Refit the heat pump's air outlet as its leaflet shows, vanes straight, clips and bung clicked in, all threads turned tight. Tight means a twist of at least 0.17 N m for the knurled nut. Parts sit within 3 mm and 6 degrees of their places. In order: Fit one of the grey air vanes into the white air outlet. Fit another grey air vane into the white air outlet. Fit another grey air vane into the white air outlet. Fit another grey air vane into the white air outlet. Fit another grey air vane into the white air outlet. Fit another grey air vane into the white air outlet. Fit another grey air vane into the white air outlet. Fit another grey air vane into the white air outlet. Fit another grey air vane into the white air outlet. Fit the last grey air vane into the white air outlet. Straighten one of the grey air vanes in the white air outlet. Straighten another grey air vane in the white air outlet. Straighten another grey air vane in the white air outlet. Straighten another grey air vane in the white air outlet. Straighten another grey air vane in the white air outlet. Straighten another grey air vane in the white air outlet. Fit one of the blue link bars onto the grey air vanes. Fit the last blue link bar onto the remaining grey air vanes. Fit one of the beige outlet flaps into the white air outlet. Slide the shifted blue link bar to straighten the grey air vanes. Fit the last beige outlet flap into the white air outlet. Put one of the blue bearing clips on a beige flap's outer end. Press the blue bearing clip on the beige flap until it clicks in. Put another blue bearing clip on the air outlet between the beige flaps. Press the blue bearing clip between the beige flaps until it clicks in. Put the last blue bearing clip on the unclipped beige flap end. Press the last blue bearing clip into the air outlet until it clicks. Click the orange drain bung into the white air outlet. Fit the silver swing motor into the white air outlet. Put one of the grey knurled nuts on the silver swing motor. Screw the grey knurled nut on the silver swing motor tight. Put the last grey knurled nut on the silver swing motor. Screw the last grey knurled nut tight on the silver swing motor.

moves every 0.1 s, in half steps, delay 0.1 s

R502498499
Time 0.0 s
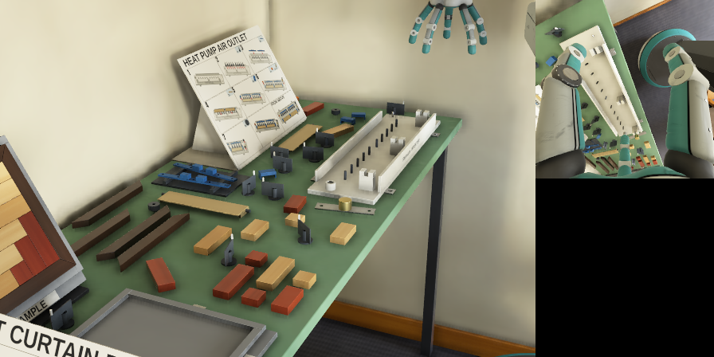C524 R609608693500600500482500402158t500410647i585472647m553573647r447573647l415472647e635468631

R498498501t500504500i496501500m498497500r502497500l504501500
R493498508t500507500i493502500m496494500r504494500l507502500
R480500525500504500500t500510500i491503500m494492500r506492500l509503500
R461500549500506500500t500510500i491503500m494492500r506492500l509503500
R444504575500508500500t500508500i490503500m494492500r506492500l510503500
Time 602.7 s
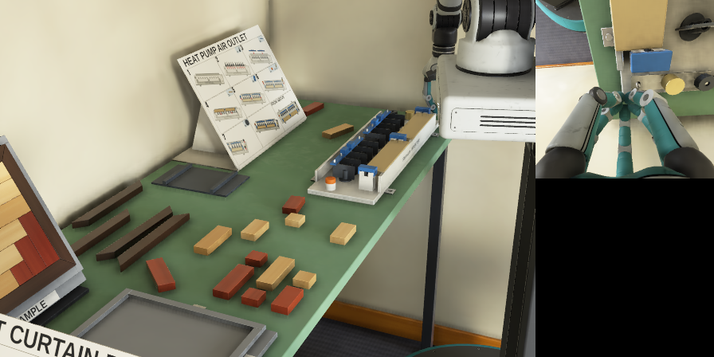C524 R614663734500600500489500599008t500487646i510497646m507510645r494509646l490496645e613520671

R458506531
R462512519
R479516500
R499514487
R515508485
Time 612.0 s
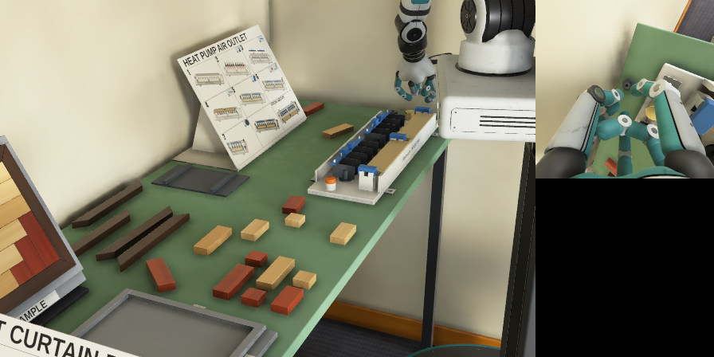C524 R604658744521588543416539462026t500483647i526492646m488483593r484521646l485495646e599515666

R508520509
R509522511
R509526511
R507524512
R507522508
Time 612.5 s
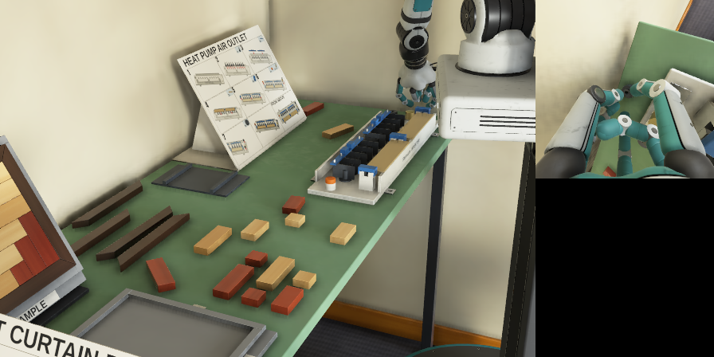C524 R606664747521588543416539462026t500483647i526492646m488483593r484521646l485495646e600521671

R506516506
R504510503
hold
R502500499
hold
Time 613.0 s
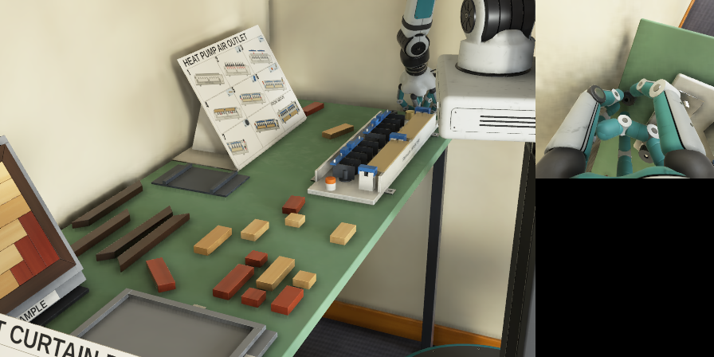C524 R607668748521588543416539462026t500483647i526492646m488483593r484521646l485495646e600523673

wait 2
R500500500
R501504502
R502506503
R502508503
R504508503
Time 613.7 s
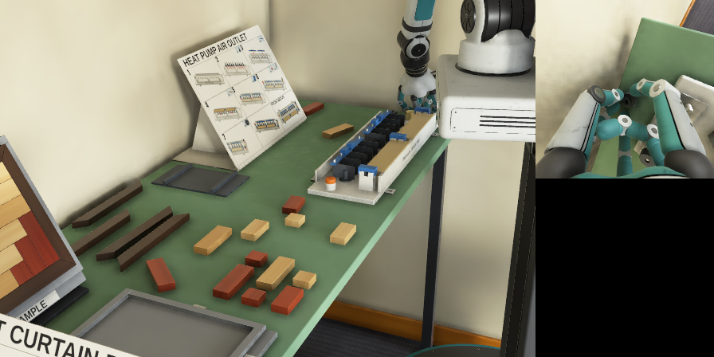C524 R607669749521588543416539462026t500483647i526492646m488483593r484521646l485495646e600525674

R504506503
R503504501
hold
hold
Ri500501501r501501501
R500498500r501502501
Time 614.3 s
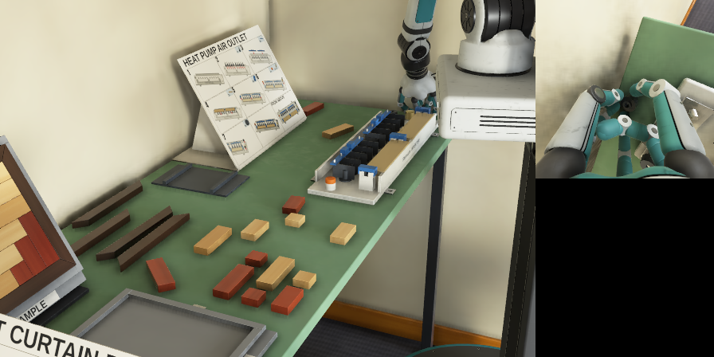C524 R607671750521588543416539462026t500483647i525491646m488483593r484521646l485495646e601526675

Ri500502501
Ri500502501r501503501
hold
Ri501502500r500502501
hold
R499500498
Ri501499499r499500499
R499498498i502498499
Ri503497499r498500499
R501496497i501499500r499500500
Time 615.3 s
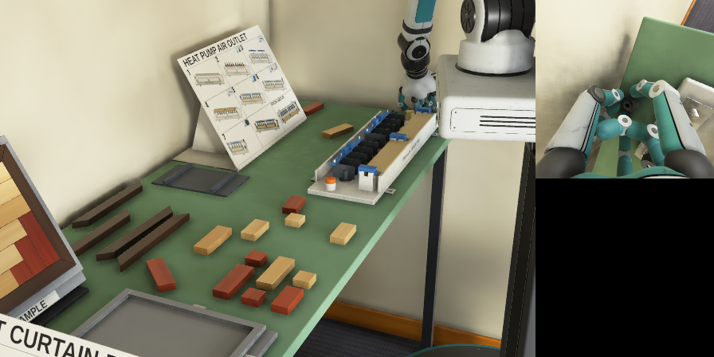C524 R607670750521588543416539462026t500483647i525492646m488483593r484521646l485495646e600526675

R501496497
Ri499501501r501500501
hold
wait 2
R500498500
hold
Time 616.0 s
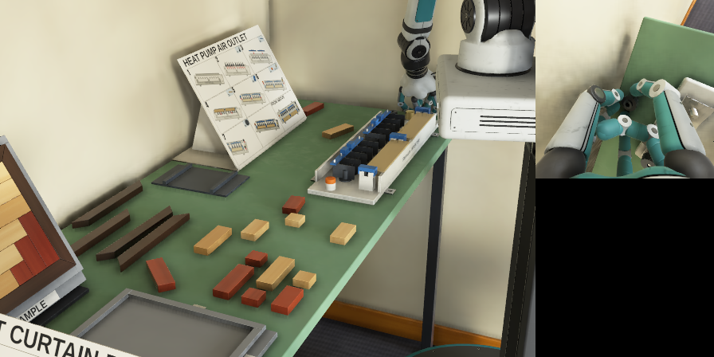C524 R607670750521588543416539462026t500483647i526492647m488483593r484521647l485495646e600526675

R502498499
hold
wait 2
Ri496501500r502497500
hold
Ri496501500r503497500
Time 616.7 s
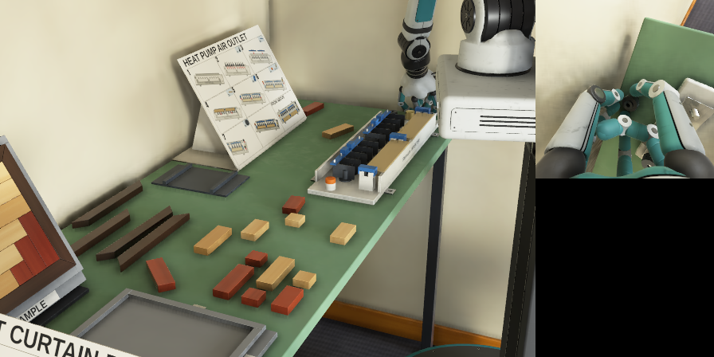C524 R608670750521588543416539462025t500483647i523492647m488483593r486520647l485495646e601526675

Ri496502500r502497500
Ri497501500
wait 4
Ri498501500r502498500
hold
hold
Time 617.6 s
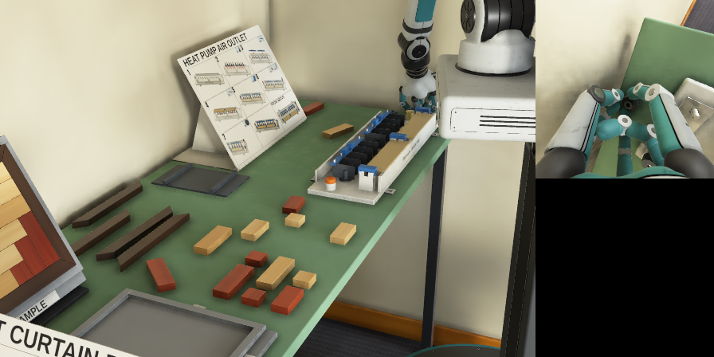C524 R607670750521588543416539462022t500484647i519494647m488483593r488516647l485495646e601526675

Ri498501499r501498499
Ri497501499r502497498
Ri496502498
Ri495502497r503497497
Ri495503497r504498498
Ri495503497
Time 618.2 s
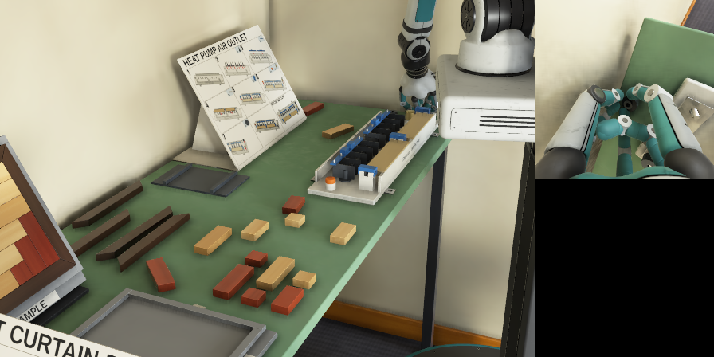C524 R607670750521588543416539462021t500484647i518494647m488483593r489515646l485495646e601526675

hold
hold
Ri504499500r498503500
Rr497503500
hold
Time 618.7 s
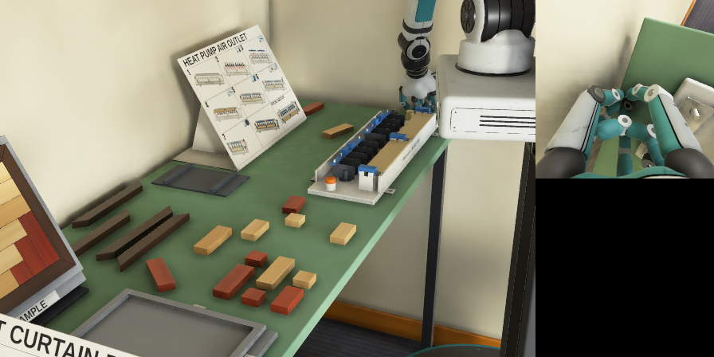C524 R607670750521588543416539462022t500484647i518494646m488483593r488517647l485495646e601526675

Ri504499500r497503500
Rr499502500
hold
Ri501500501
hold
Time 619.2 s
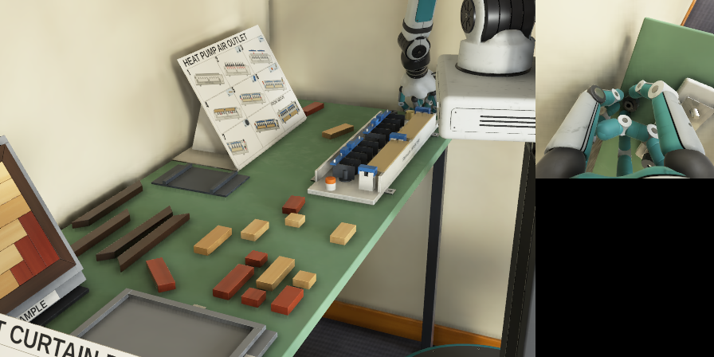C524 R607670750521588543416539462025t500483647i523493647m488483593r486520647l485495646e601526675

hold
R500500500498500497500
R497502499497500495500
R497502499
R499500498499500498500
hold
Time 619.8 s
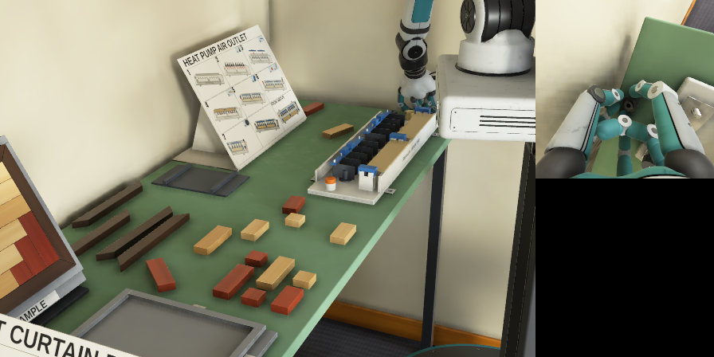C524 R607671751524588542417541462025t500483647i523493647m488483593r486519646l485495646e600526675

Rr500502501
Rr500503502
Rr500504502
Ri496501500r501501501
Rr504498500
hold
Ri496501500r504498500
Ri496501500r504498500
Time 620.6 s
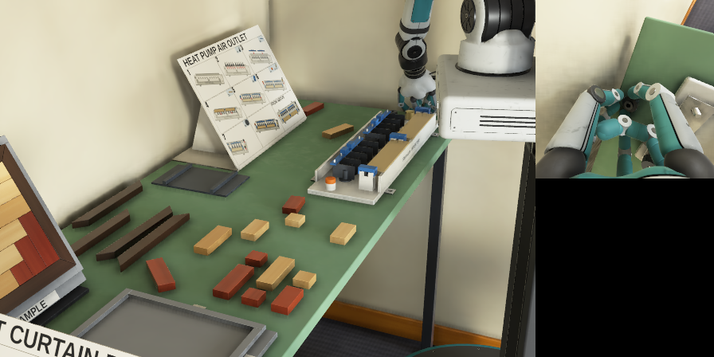C524 R607671751524588542417541462023t500483647i520494647m488483593r488517646l485495646e600527675

Rr504498500
Ri495502499r504498500
Ri494503498r504498500
Ri494504497r504498500
Ri492505496
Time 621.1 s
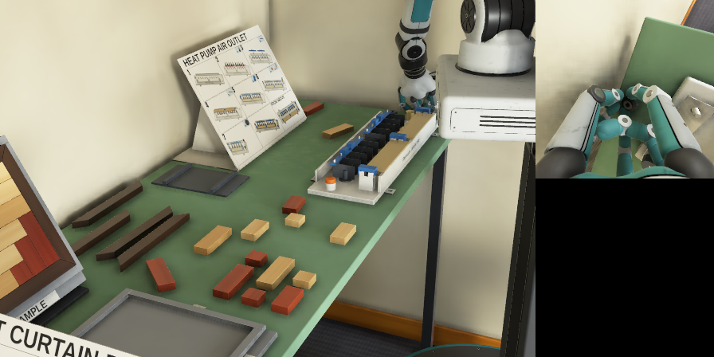C524 R607670750524588542417541462021t500484647i518493648m488483593r489515648l485495646e600526675

Ri493506496
Ri493506496
Ri493506496
R502500499
R502494499
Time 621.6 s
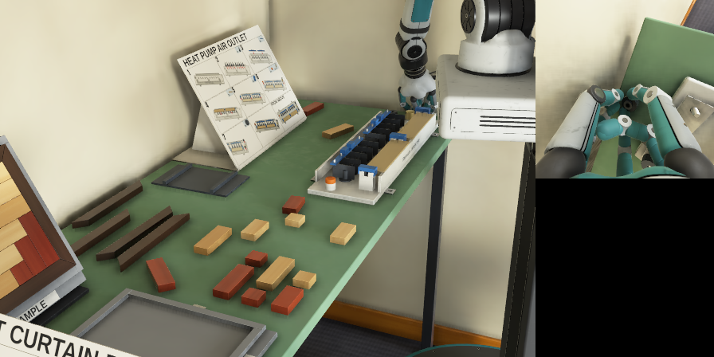C524 R607670750524588542417541462021t500484647i518495648m488483593r489515648l485495646e600526675

R499484498i492504496r503499499
R495464498502502499500i492502496
R484450500505502497500i492500496
R458456503509506492500i493499496
R431474504514510488500
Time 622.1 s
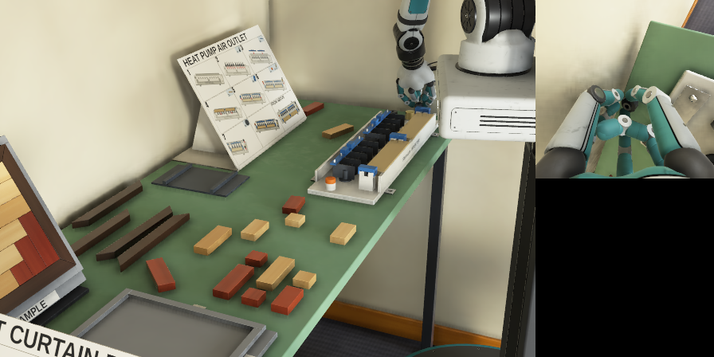C524 R603662751527585545417544465023t500484647i514493646m488483593r488517650l485495646e597521671

R404490508521514484500
R386498509526518481500
R379500508528518480500
R379500508529516482500
R388502508530514483500
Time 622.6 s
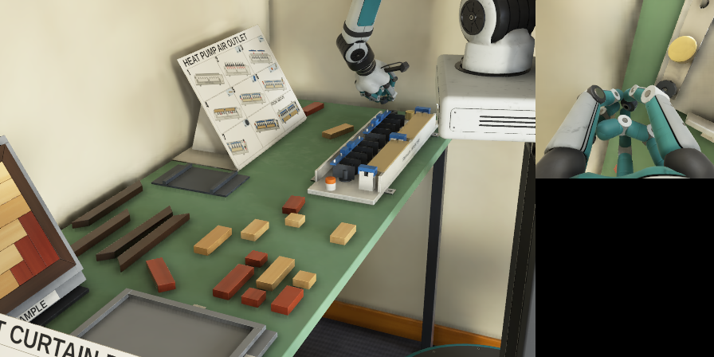C524 R577660754545570555422561487023t500484647i513492645m488483593r488518650l485495646e577529670

R399504508526512485500
R425516505519510489500
R453526501514506492500
R479526500
R494518501
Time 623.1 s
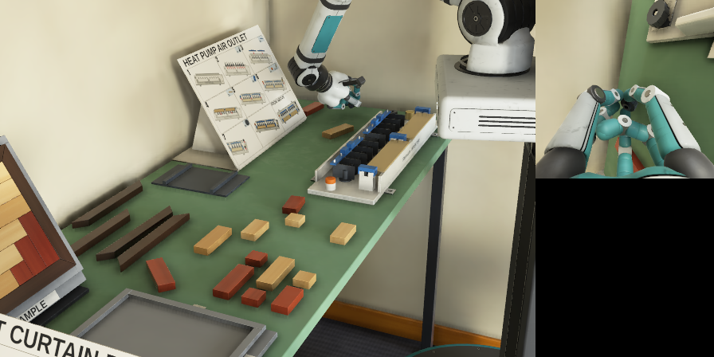C524 R557665756558554561429570506023t500484647i513492645m488483593r488518650l485495646e559548668

R500508500
hold
hold
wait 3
R503496498
hold
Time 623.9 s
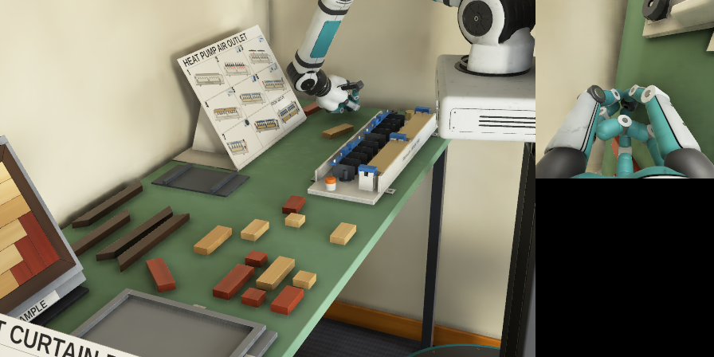C524 R556666756557554562429570505023t500484647i513492645m488483593r488518650l485495646e558551668

hold
hold
R503504496510500510500
R504508495521500521500
R504508495524500526500
R504508495521500525500
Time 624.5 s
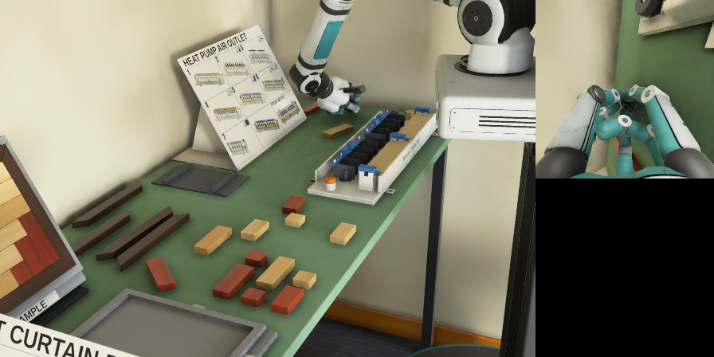C524 R557667756554553566424564510023t500484647i513492645m488483593r488518650l485495646e558550668

R503508496513500516500
R501508497
R500502496
R497496495
R496496493
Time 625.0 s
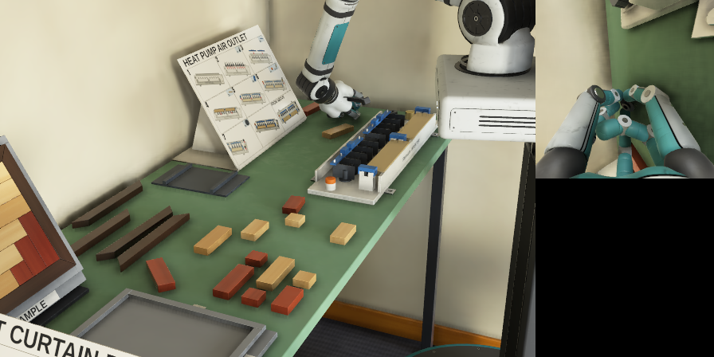C524 R557670755547552571417553516023t500484647i512492645m488483593r488517650l485495646e559550669

R495496491
R495496491
R495498491
R495500491
R496500493
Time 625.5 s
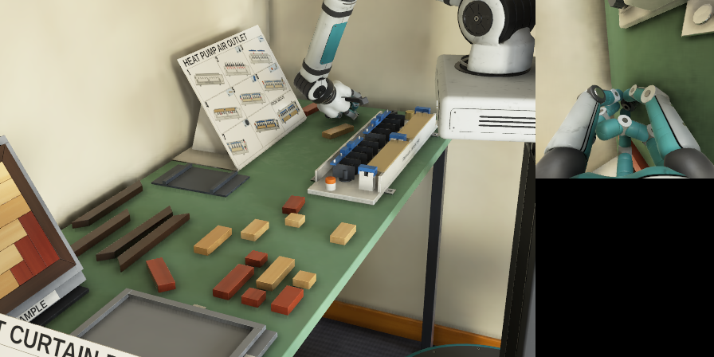C524 R555670753548552571417553516023t500483647i513492645m488483593r488518650l485495646e558550668

R496500493
R496502493
R499502494
R500500496
hold
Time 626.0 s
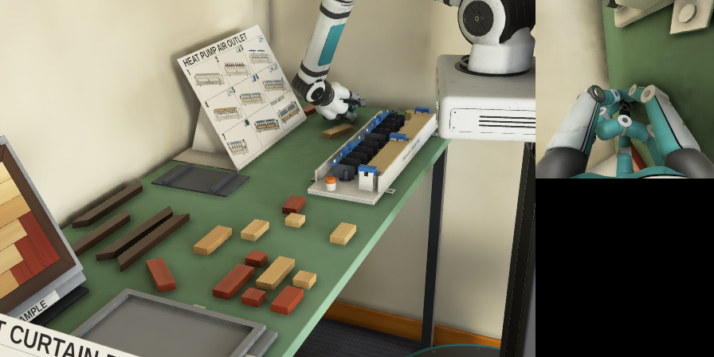C524 R554670752548552571417553516023t500483647i512492645m488483593r487517649l485495646e557550667

hold
hold
Rt500494500i504499500r498503500l496499500
hold
Rt500494500r498503500
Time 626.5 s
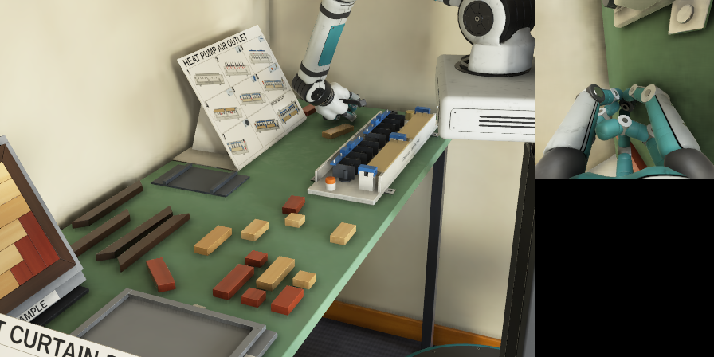C524 R554670752548552571417553516027t500479647i514491645m488483593r486518649l483495646e557550667

Rt500494500i504499500l496499500
Ri504501500r499502500l496499500
Ri505501501r498503500l496498500
Ri507501502r498504500l495498501
Ri507503502r499502500
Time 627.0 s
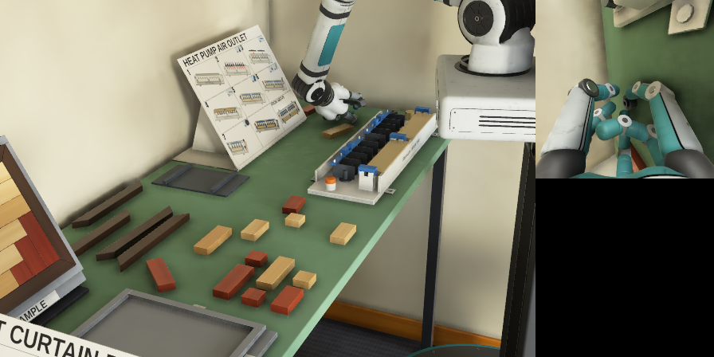C524 R554670752547552571417553516033t500473647i518491645m488483593r484521649l478493646e557550667

Ri508504501r500501499l498499500
Rr501499499
Ri508504501r501499499
Ri509504502r501499499
Ri510503503
R501498497i510503503
R501492497i510503503
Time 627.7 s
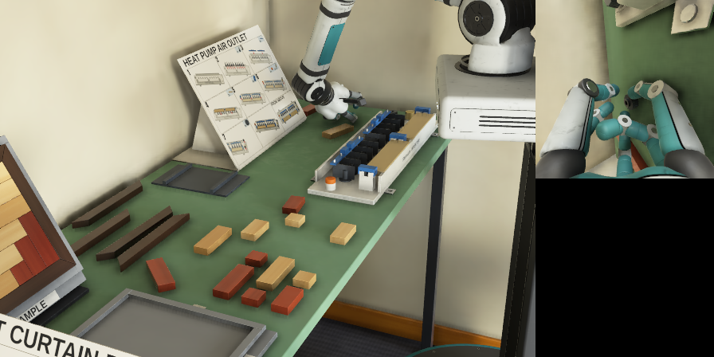C524 R554670752548552571417554516033t500473647i521492645m488483593r485521648l475492646e557550667

R503480498492498507500i510502503
R506472499480498513500i509500502
R509472504463496521500i503498501
R508480507453494526500i496498499r500500499
R509482509455494525500i494498499
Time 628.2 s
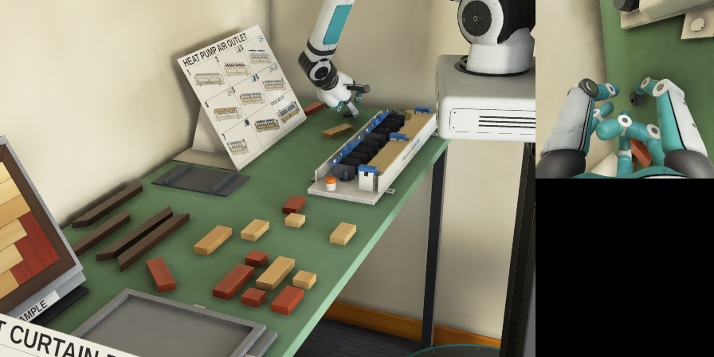C524 R554665752539570560411546504033t500473647i532493648m488483593r485521648l475492646e562540667

R507486508461494524500i494499498
R506488506464496522500i497500499
R506488506465496520500
R507490505463494521500
R507490505462494521500
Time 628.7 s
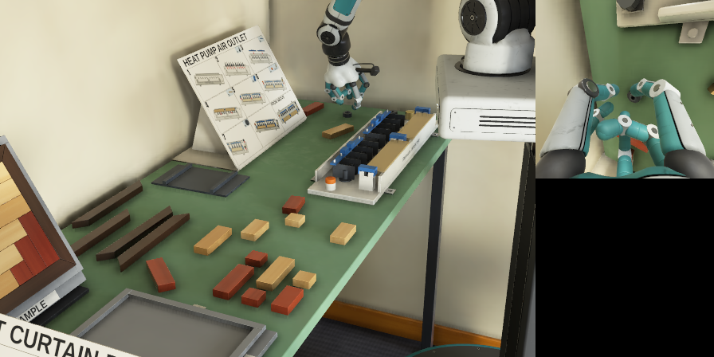C524 R555663754518594529404523486033t500473647i526492647m488483593r485521647l475492647e576532671

R506490506462494521500
R505492504464494522500
R504494503470496519500
R503494501477496513500
R501496497490498506500
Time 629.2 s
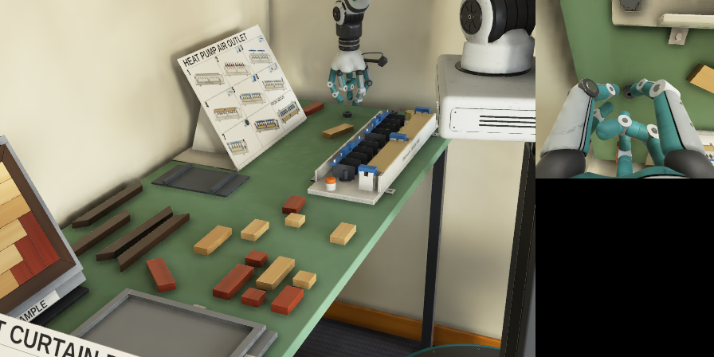C524 R556662755502600503402503478033t500473647i526492647m488483593r485521647l475492647e582537676

R503498496
hold
hold
R501506497
R501514497
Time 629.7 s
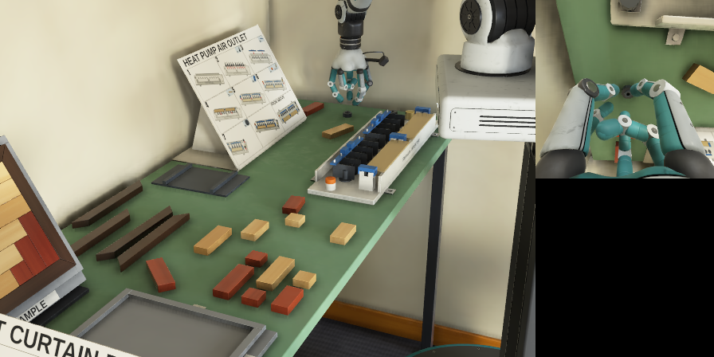C524 R556662755501600501402501478033t500473647i526492647m488483593r485521647l475492647e583538677

R499522498
R499526498
R500526496498500501500
R500520496
R501512497
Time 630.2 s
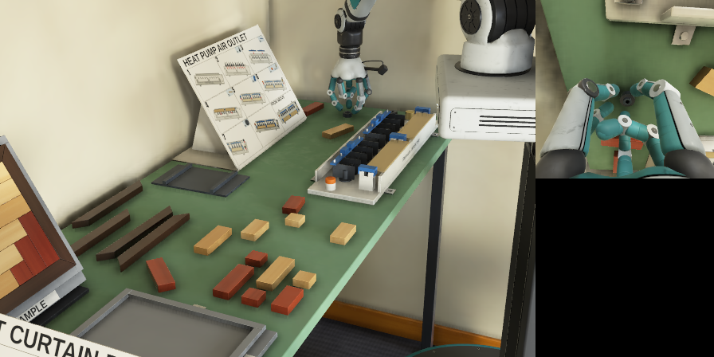C524 R555669755500600499403500478033t500473647i526492647m488483593r485521647l475492647e582543679

R502508499
R502506499
R501504497
R501502497
hold
